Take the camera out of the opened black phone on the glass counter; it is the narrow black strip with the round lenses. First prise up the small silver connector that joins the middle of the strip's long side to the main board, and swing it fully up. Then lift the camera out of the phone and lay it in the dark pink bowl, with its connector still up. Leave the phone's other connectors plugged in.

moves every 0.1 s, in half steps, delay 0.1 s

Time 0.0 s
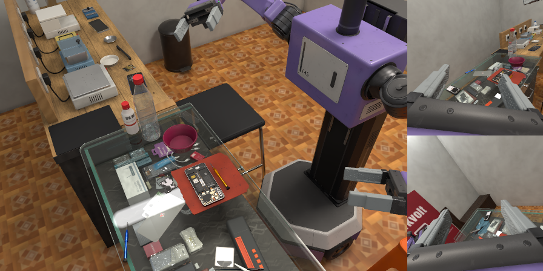C546 R485616462471507405414541529094e519637592 L564652358404508526527541587094e681629396

hold
R499510493503498500500 L492510506
R498524481507498502500 L480524516
R496546467513496503500 L460546530
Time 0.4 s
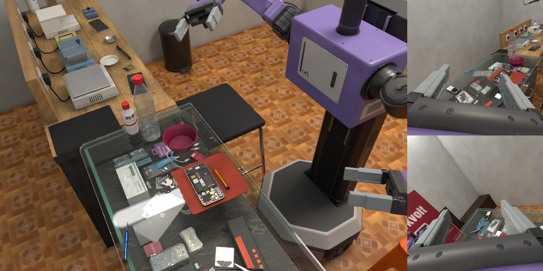C546 R485617461471507404413541529094e519637592 L563652358404508526527541587094e681630395

R496566454519494505500 L443564544
R497582448522492505500 L431574551502496496500
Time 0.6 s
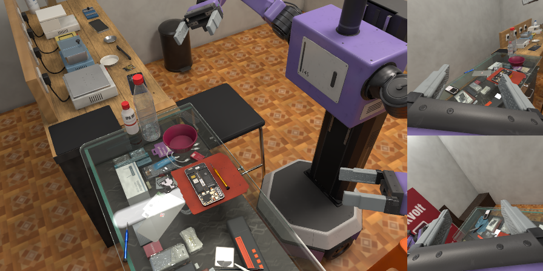C546 R485621458472511405413539530094e517635590 L560656361404507526527541587094e680632393

R497594448526490507493 L427576553506488488496
R498598453528490506500 L429572552511480478500
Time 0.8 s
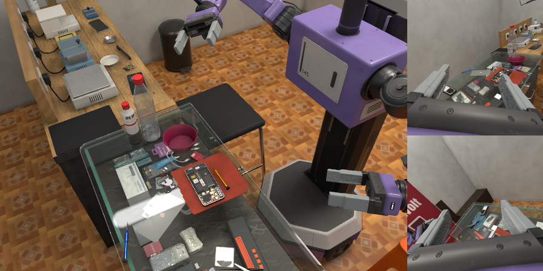C546 R485628454474517405411535530094e515633586 L554662365404508525526540588094e678635389

R498602456528490506483 L433568551515474470495
R496602457528490506500 L432566550516472466500
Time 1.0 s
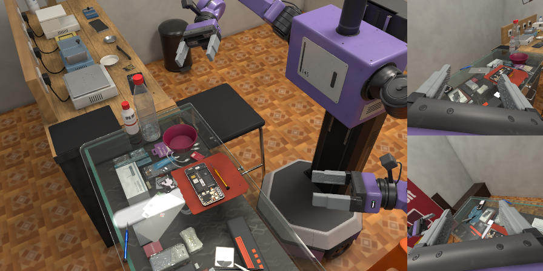C546 R484634450476522405410532530087e514632584 L549667368403511522524537590090e677635387

R495606455528490506487 L430566547515470465495
R495608455529490507500 L421566546515468465500
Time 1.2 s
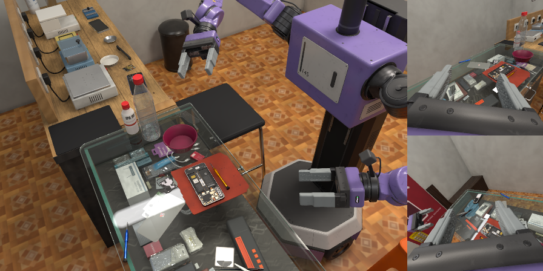C546 R484645446479531407408527530062e511630578 L542674374403522513519529594080e672636382

R495608453529490507487 L416564545515468465494e416546421
R495606455529490507500 L414562543515466465500e404594413
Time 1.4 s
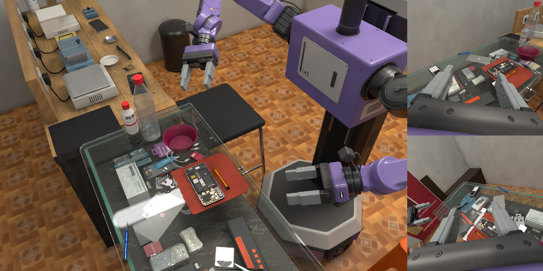C546 R484654442481538410407523529049e508629573 L535680377405531506513523596074e666639376

R495604455528490506487 L419560543517468463496
R496604457528490506500 L424560543518468465500e375676434
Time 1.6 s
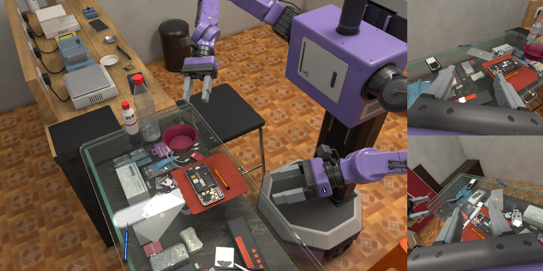C546 R483661439483544412406519528048e507629570 L530684380407538500508519598074e662643372

R496606457528490506487 L426560545520468464494e354666453
R497608461529490507500 L424558549518468465500e337634473
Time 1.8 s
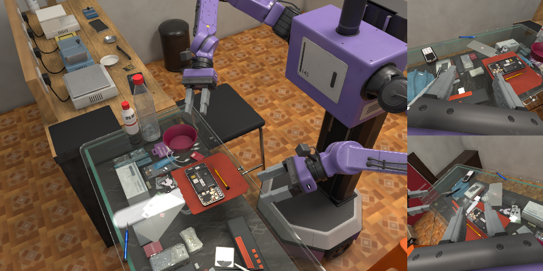C546 R483672434485552416405514526023e503628561 L522690384413549493499512599064e647664364

R498606466528490509487 L419556553517468463496e325594487
R499608470528490509500 L420556554515468465500e323564504
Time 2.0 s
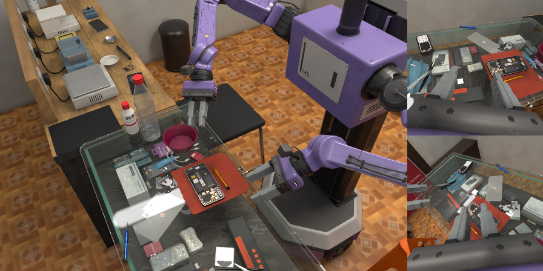C546 R483681431486559420404510524010e502628554 L516695388420558488491507599060e633673362

R502608470526492507491 L422554553515468465496
R502610470526492507500 L425556550515468465500
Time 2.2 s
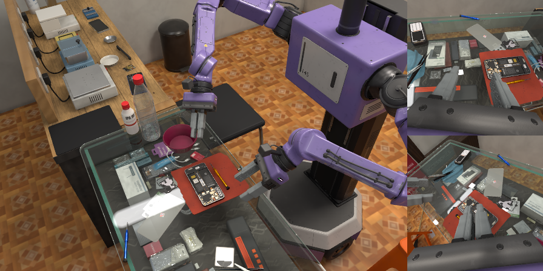C546 R483688429487563423403507523009e501629551 L510699391425565486485505599060e625676362

R503606469525492506500 L428560548515468465500
R500598472519494505500 L436560541515472467500
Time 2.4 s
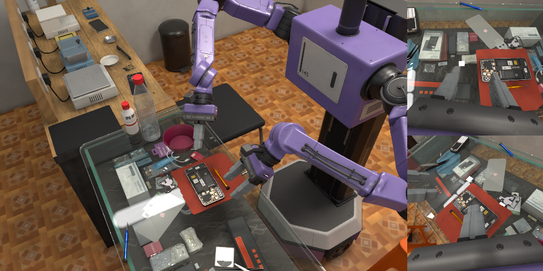C546 R483699426487570429402503520000e499631541 L502705396436575482474502597056e605679366

R500584472 L445558534513474472500
R499564480 L460546524511480478500
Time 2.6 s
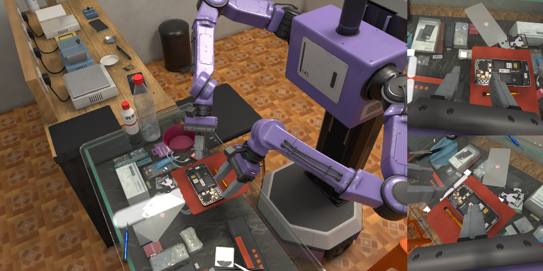C546 R483708423488574433402500518000e499634535 L497710400445581480466500594056e596680370

R502546486 L474538516506486485500
R501526494 L488524507504492492500
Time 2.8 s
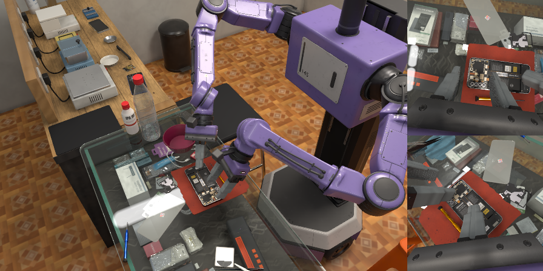C546 R483713421488574434402500518000e498636532 L494714402452585480461500592056e590680372

R500512497 L495512504
hold
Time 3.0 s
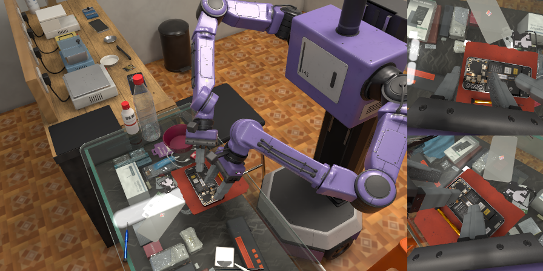C546 R483715421488574434402500518000e498636532 L493716403454587479459500591056e589680373

hold
hold
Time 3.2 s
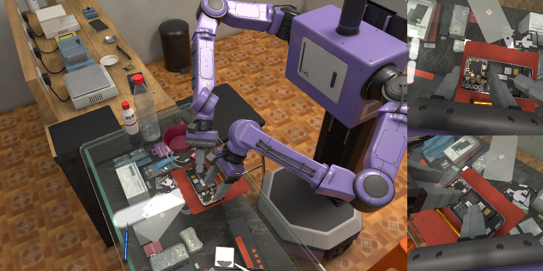C546 R483716421488574434402500518000e498637531 L493716403455587479458500591056e589681373

L500500500500500500460
L499504498500500500460
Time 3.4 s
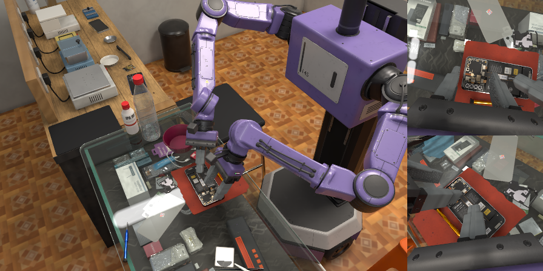C546 R483716421488574434402500518000e498637531 L493716403455587479458500591056e589681373

L499510498500500500469
L497514497
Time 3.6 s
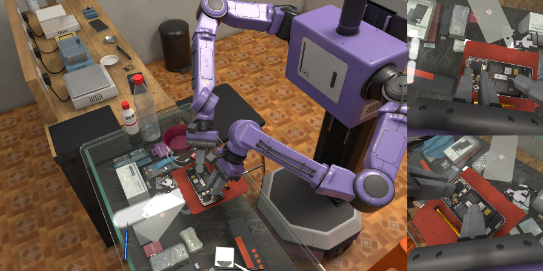C546 R483716421488574434402500518000e498637531 L492717403455587479458500591013e589681373

L499514498
L499514498
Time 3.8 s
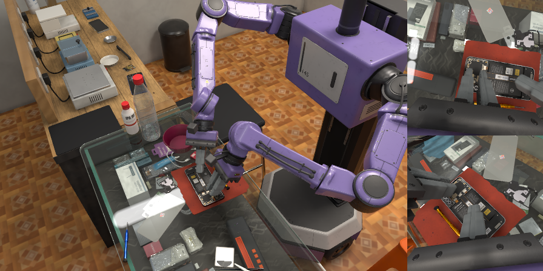C546 R483716421488574434402500518000e498637531 L492718402455587479458500591013e589681374

L502514499
L500514500
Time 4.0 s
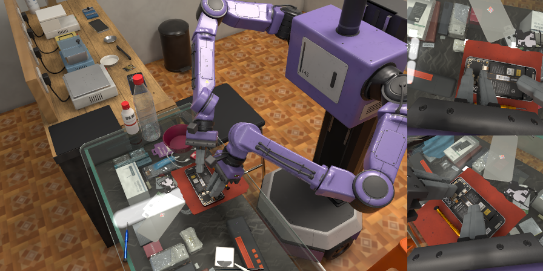C546 R483716421488574434402500518000e498637531 L492719402455587479458500591013e590682374

L500512500
L500512500
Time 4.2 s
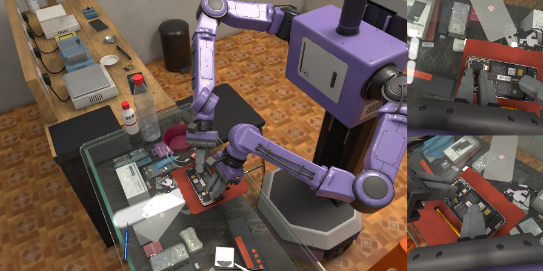C546 R483716421488574434402500518000e498637531 L492720402455587479458500591013e590682374

L501512502
L503512500
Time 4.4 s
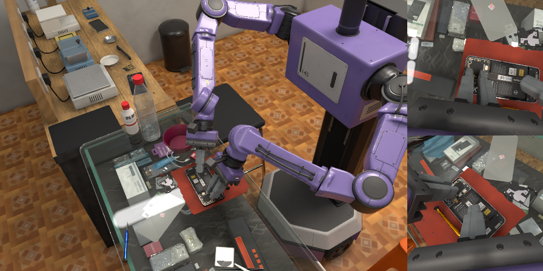C546 R483716421488574434402500518000e498637531 L492722402455587479459500591013e590683374

L503510500
L500500500
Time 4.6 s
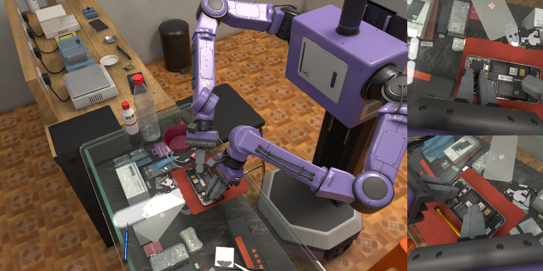C546 R483716421488574434402500518000e498637531 L492722402454586479459500591013e590683374

hold
hold
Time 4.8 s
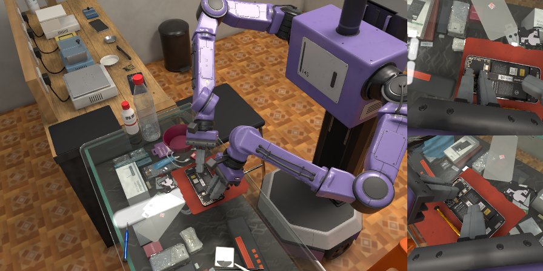C546 R483716421488574434402500518000e498637531 L492722402454587479459500591013e590683374

hold
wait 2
L500500500500500500496
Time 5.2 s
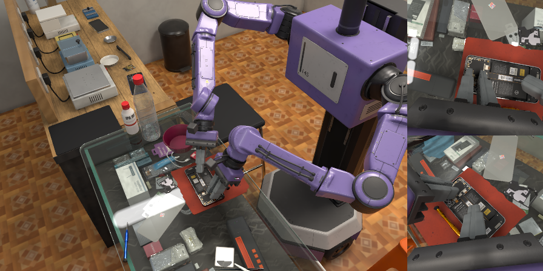C546 R483716421488574434402500518000e498637531 L492722402455587479458500591013e590683374

hold
L500500500500500500497
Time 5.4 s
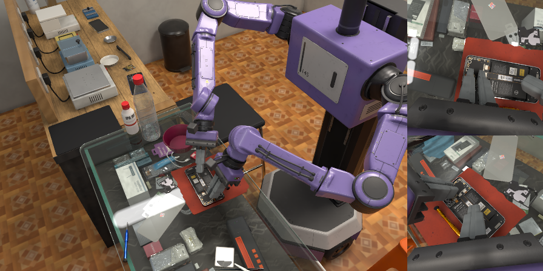C546 R483716421488574434402500518000e498637531 L492722402455587479459500591009e590683374

hold
hold
L500502500
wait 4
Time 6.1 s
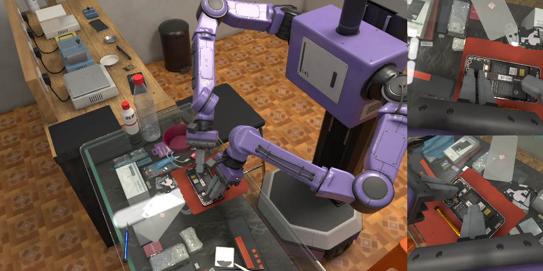C546 R483716421488574434402500518000e498637531 L492722402455587479459500591008e590683374

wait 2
L501500502494500512500
L503496500489500527500
L504492502483500539500
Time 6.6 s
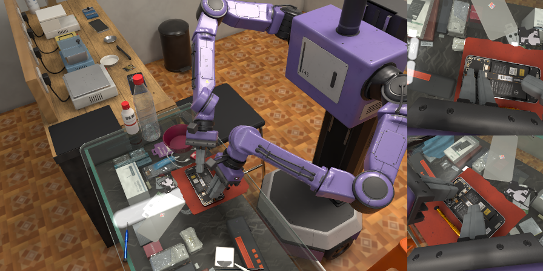C546 R483716421488574434402500518000e498637531 L492722402454586479458500591008e590683374

L506492501481500543500
L506492501480500545500
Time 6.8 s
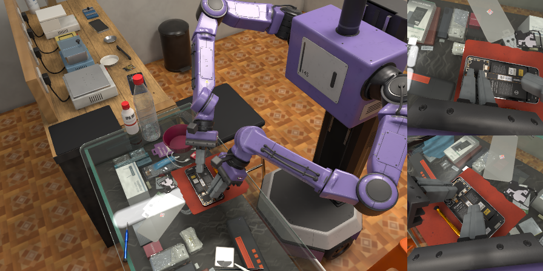C546 R483716421488574434402500518000e498637531 L493721402442577474458500591008e595686372

L506492501480500545500
L505494503480500545500
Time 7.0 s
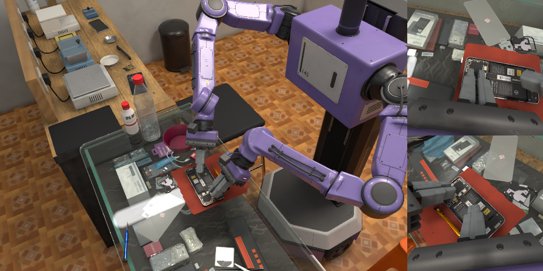C546 R483716421488574434402500518000e498637531 L493720402433568469458500591008e599687371

L505494503481500541500e535530502
L505496503487502528500
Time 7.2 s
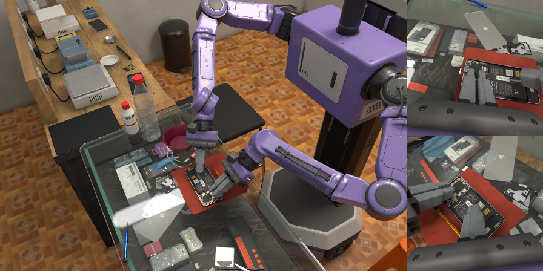C546 R483716421488574434402500518000e498637531 L493720402425556466458500591008e602690371

L503496503493502516510
L501498502497500505500
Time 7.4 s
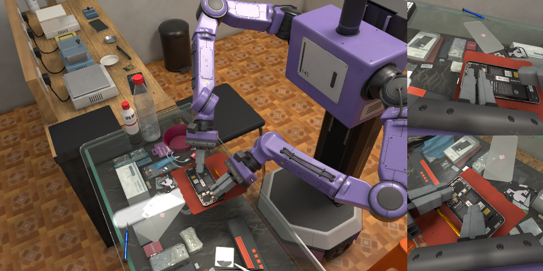C546 R483716421488574434402500518000e498637531 L494719403420549464459500591008e604691372

hold
hold
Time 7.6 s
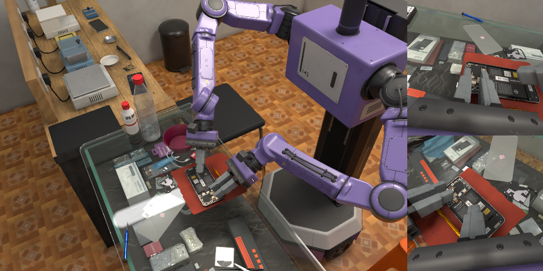C546 R483716421488574434402500518000e498637531 L494719403420547464459500591018e604691372

L500500500500500497500
R500502500 L497502500507500487500
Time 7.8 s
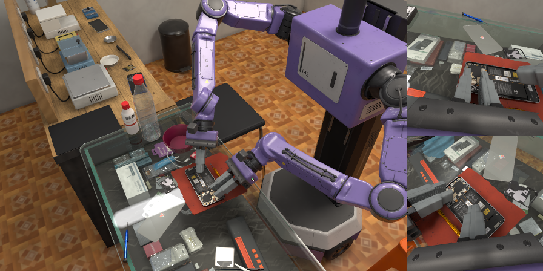C546 R483716421488574434402500518000e498637531 L494719403420547463459500591018e604691372

R500506500 L493504498513500472500
R500510500 L491504495518500462500
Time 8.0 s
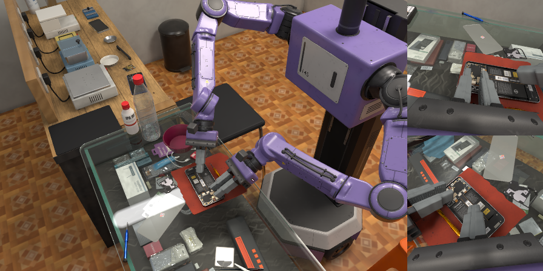C546 R483716421488574434402500518000e498637531 L494720403422551464459500591018e602690372

R499510498 L488502494519500457500
R499510498 L492504496520500455500
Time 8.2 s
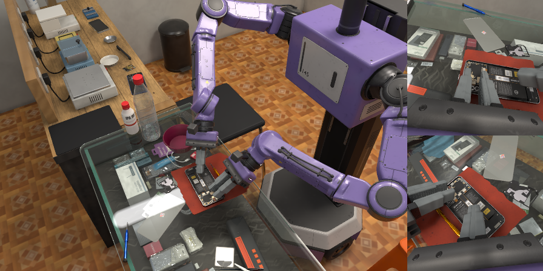C546 R483717421488574434402500518000e498637531 L493720402428561467458500591018e599688372

R499508498 L493504498520500455500
R497508500 L495504497520500455500
